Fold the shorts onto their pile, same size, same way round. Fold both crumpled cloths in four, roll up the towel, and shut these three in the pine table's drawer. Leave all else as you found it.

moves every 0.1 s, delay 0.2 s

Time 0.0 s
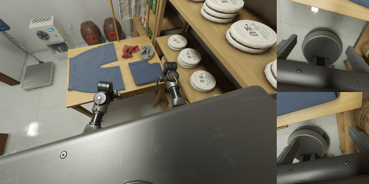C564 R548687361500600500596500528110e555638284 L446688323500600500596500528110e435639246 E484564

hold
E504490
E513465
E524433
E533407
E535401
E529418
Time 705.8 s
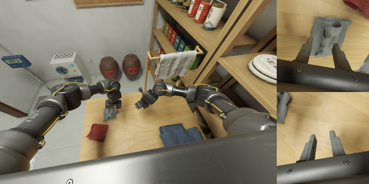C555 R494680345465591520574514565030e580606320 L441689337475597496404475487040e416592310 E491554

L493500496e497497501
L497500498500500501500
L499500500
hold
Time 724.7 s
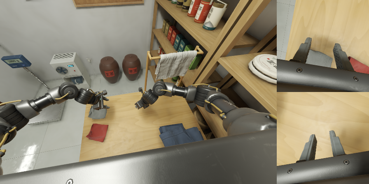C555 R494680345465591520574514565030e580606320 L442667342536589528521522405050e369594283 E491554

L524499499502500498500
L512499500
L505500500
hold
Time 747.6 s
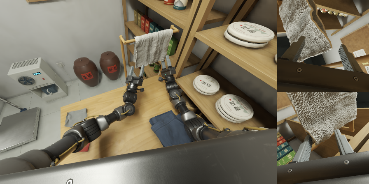C555 R540608403474436572531424443051e571635287 L494612384523456587422544544076e435626283 E491554

hold
hold
hold
hold
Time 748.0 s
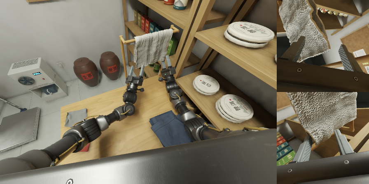C555 R540608403474436572531424443051e571635287 L494612384523456587422544544076e435626283 E491554

R499500501 L501500501500500501497
R499500502500500500497 L501500502
R498500504500500501500 L502500504
R498500505 L502501504500499500493
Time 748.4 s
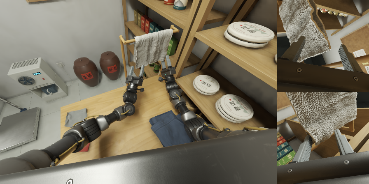C555 R540608403474436572531424443051e571635288 L495612385523456587421544543073e435626283 E491554

L502500503
hold
L500500500
R500499499500500500493 L500500500500500500492
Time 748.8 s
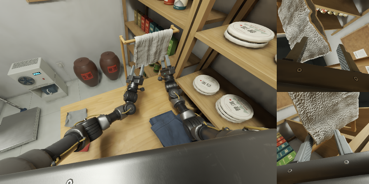C555 R540608404475436572531424443048e570634289 L495613386523456587421543543066e437626284 E491554

L500500500
L500500500500500500497
hold
R500500500500500500494 L501500500500500500492
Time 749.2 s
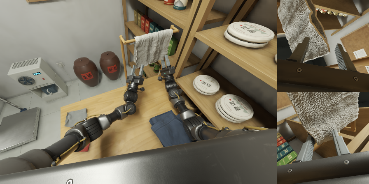C555 R540608404475436572531424443041e570634289 L495613386523456587421543543058e437626284 E491554

hold
hold
hold
R499499500500500500493 L500500500500500500492
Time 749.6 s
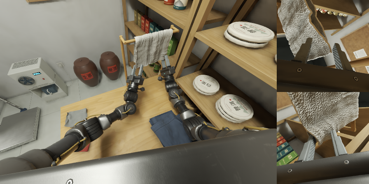C555 R540608404475436572531424443035e570634289 L496613386523456587421543543047e437626284 E491554

hold
L500499499500500500495
R500500500
R500500500500500500493 L500500499500500500492
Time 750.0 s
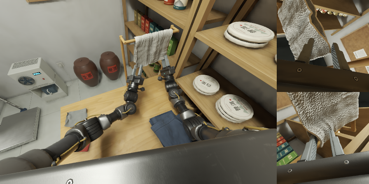C555 R540608404475436572531424443028e570634289 L496613386523456587421543543039e437626284 E491554

L500500500
hold
hold
R500500500500500500495 L500500500500500500492
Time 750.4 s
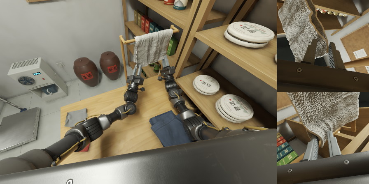C555 R540608404475436572531424443021e570634289 L496613386523456587421543543026e437626284 E491554

L500500499500500500491
hold
hold
hold
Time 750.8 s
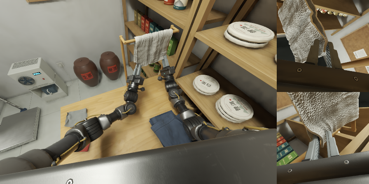C555 R540608404475436572531424443016e570634289 L496612386523456587421543543017e437626284 E491554

L500499500500500500497
hold
R500500499500500500493 L500499500500500500494
hold
L500500500500500500497
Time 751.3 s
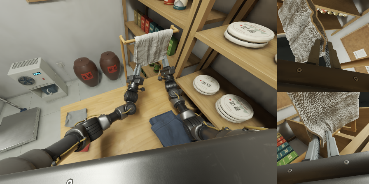C555 R540608404475436572531424443016e570634289 L496612386523456587421543543014e437626284 E491554

R500500500500500500497
hold
R500500500500500500497
R500499500 L500500499500500500497
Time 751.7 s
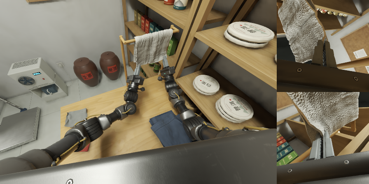C555 R540608404475436572531424443003e570634289 L496612386523456587421543543003e437626284 E491554

hold
hold
hold
hold
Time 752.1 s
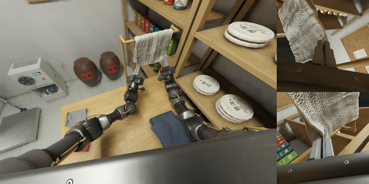C555 R540608404475436572531424443003e570634289 L496612386523456587421544543003e437626284 E491554

hold
R500500499 L500500500499502499500
R500500499499500499500 L500500499498503497500
R500500497498500498500 L500499498497505494500
R501499496498499497500 L501499496496506491500
R502498495498499496500 L501497495495508489500
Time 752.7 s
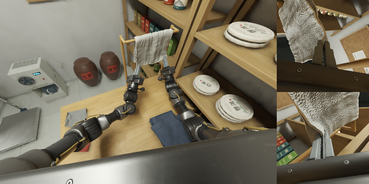C555 R540608404475437573531423444003e570634289 L496612386524457587423546544003e436626284 E491554

R502497495497499496500 L502495494494509487500
R501496494496499495500 L501493494493510486500
R501495493496498495500 L501492493493511485500
R501493493496498495500 L501490493493511485500
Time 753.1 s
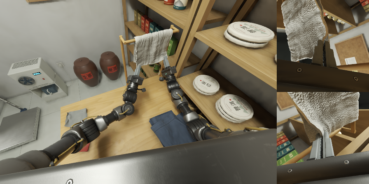C555 R541607402470441575527419447003e575635285 L496611383527460587438562548003e432627282 E491554

R502492493496498495500 L501489493493511485500
R502491493496499495500 L501488493493511486500
R503491493496499495500 L501488492493511485500
R502490492496499496500 L501487491493511485500
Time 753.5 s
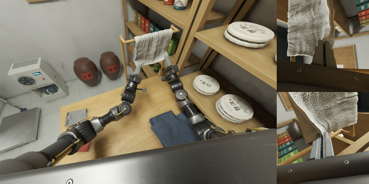C555 R541604400466446577523416452003e581635283 L497607381531462587456575549003e429628281 E491554

R502489492496499495500 L501485491493510486500
R502488492494499495500 L501484492491507489500
R502486493491499495500 L501483492489505491500
R502482493488499495500 L501480492487503493500
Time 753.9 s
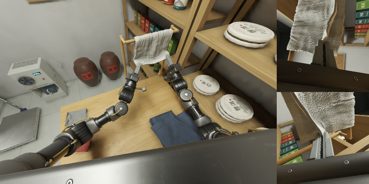C555 R542601397462453579519412457003e587634280 L497602378536464586477586546003e424629279 E491554

R502479492487500494500 L501477492486503494500
R502475491487500494500 L500472491486502494500e496495508
R501474491488500494500 L500470491486502495500
R501474492489500495500 L500471491487501495500
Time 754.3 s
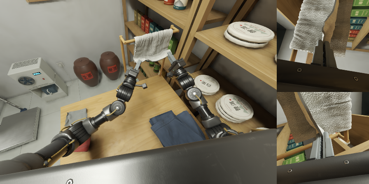C555 R543594394458468585513405470003e596632279 L498595375537475590487594531003e422629279 E491554

R501477493490500496500 L501475493489501496500
R501482494492500497500 L501481494492501497500
R501487496495500498500 L500486496495501498500
R500493498 L500493498497501499500
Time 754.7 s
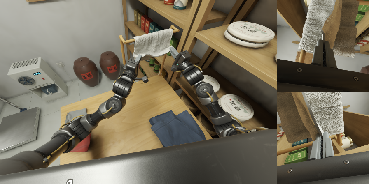C555 R543584391457482589507402484003e604626282 L498584372537487592493598516003e422626282 E491554

hold
hold
hold
R500500500499500500500
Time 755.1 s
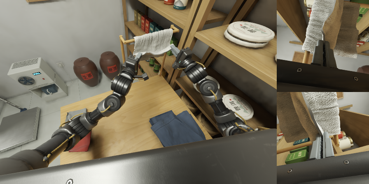C555 R543582390457485589506401487003e607623284 L498582371538490592494599513003e423625284 E491554

hold
R500500500
hold
R500498500 L499498499
R500492500e498493499 L499492499e501492499
R500484500e498485499 L500484500e501484499
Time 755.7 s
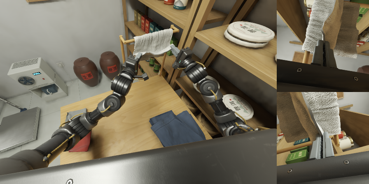C555 R543582390457486589506401487003e607623284 L498582371538490592494599513003e422625284 E491554

R500476500e499477500 L500476500e502476501
R500471499e502474503 L500471499e502474503
R500471499e502474503 L500471499e501475503
R500475500e501476501 L500475500e501476501
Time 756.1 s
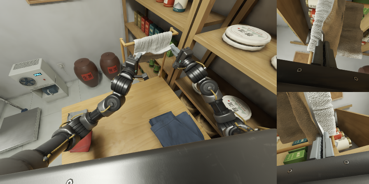C555 R543582390457486589506401487003e606623284 L498581371538490592494599513003e423625284 E491554

R500477500e500477500 L500478500e501477500
R500477500e500477500 L499477500e501477500
R499477500e500477500 L499478500e500477500
R499478500e500477500 L500478500e500477500
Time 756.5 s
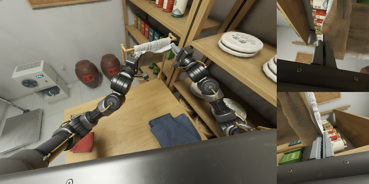C555 R543580390457486589506401487003e607623284 L498580371538490592494599513003e423625285 E491554

R500481500e499478498 L500481500e500478499
R500487500e499483496 L500487500e500482497
Re499491497 Le500491497
hold
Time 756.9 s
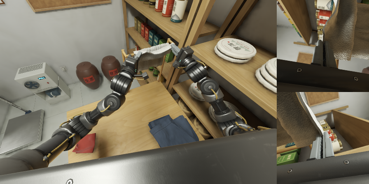C555 R543580390457486589506401487003e607623284 L498580371538490592494599513003e423625285 E491554

hold
R500500500
hold
L500499499
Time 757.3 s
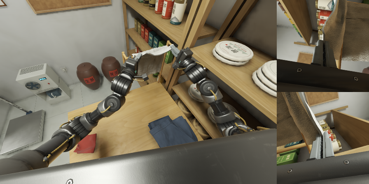C555 R543582390457486589506401487003e606624284 L498582371538490592494599513003e423626284 E491554

hold
B499500500
B497500501
B494500501
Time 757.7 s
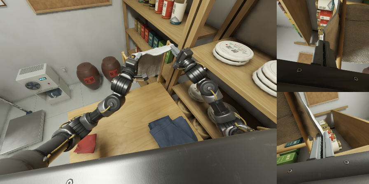C555 R543582390457486589506401487003e606624284 L498582371538490592494599513003e423625284 E491554

B492500502
B491500501
B491500502
B493500501
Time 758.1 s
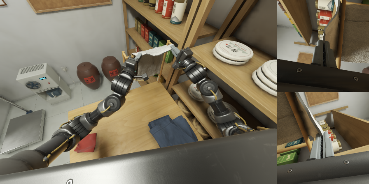C555 R543582390457486589506401487003e606624283 L498582371538490592494599513003e423625283 E491554

hold
hold
hold
hold
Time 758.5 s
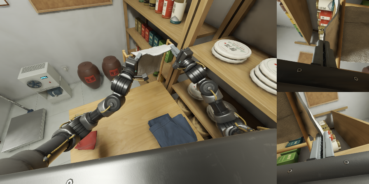C554 R543582390457486589506401487003e606624284 L498582371538490592494599513003e423626284 E491554

hold
hold
hold
hold
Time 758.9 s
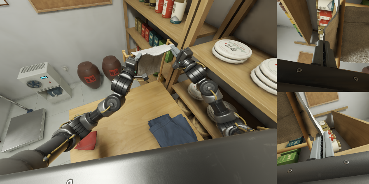C555 R543582390457486589506401487003e606624283 L498582371538490592494599513003e423625284 E491554

hold
hold
hold
hold
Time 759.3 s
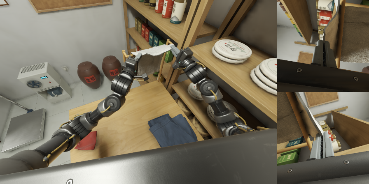C555 R543582390457486589506401487003e606624283 L498582371538490592494599513003e423625284 E491554

hold
hold
hold
hold
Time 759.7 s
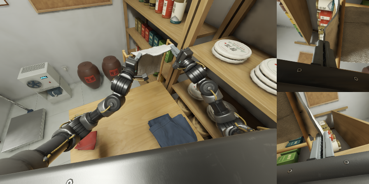C555 R543582390457486589506401487003e606624284 L498582371538490592494599513003e423625284 E491554

hold
hold
hold
hold
R501500500 L501500500
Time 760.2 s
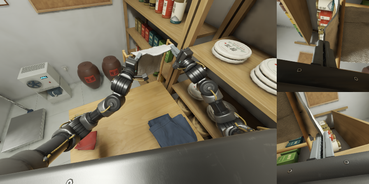C555 R543582390457486589506401487003e606624283 L498582371538490592494599513003e423625284 E491554

R503500499 L503500500 B500500503
R506500498500501500500 L505500499500501500500 B500500508
R505499498 L505500499 B500500512
R503499499 B500500512
R502499499 L502499500 B500500508
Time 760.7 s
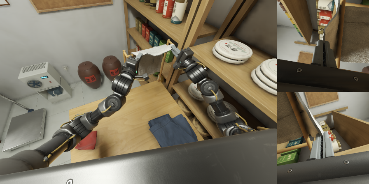C555 R544582390457486589506401487003e607623283 L499582371538490592494599513003e423625284 E491554

R506500498500501500500 L504499500500501500500
R510500497500502500500 L508500500500502500500
R511500497 L509500499
R508500497 L507500499
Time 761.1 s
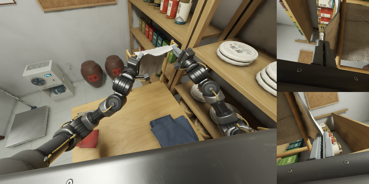C555 R546582390458486590506401487003e608623282 L501582371539490591495599513003e425625284 E491554

hold
L500500500
hold
hold
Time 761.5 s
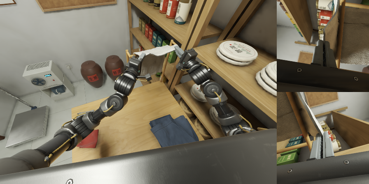C555 R549582389459486590506401487003e610623280 L503582371541490591495599513003e425625285 E491554

hold
hold
hold
hold
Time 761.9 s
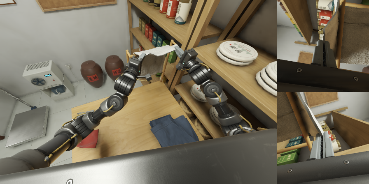C555 R549582389459486590506401487003e610623280 L503582371541490591495599513003e425625285 E491554

hold
hold
hold
hold
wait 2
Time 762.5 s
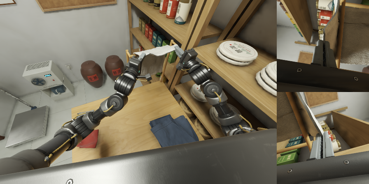C555 R549582389459486590506401487003e610623280 L503582371541490591495599513003e425625285 E491554

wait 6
R498496501 L498496501
R496492502 L496492502
R492485504 L492485504
R489481505500500500500 L489481506500500500500
R486474507501500500500 L486474507501500500500
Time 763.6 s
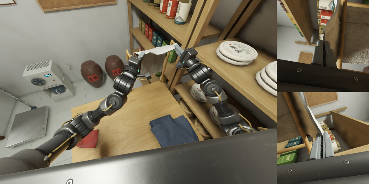C555 R548579390459486590506401487003e609622283 L501579372541490591495599513003e424624286 E491554

R485470508 L485469508
R485466508501500500500 L484466508501500501500
R486465507501500500500 L485465508501500501500
R488465506 L488465506
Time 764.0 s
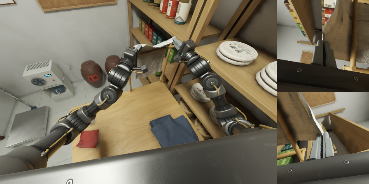C555 R543570392459484590506401486003e606620289 L497570374541489591495599515003e421620290 E491554

R490465504501501500500 L490465504501501500500
R492463503 L492464502501501500500
R493467501501500500500 L493467501501500500500
R496476500 L496477500501500500500
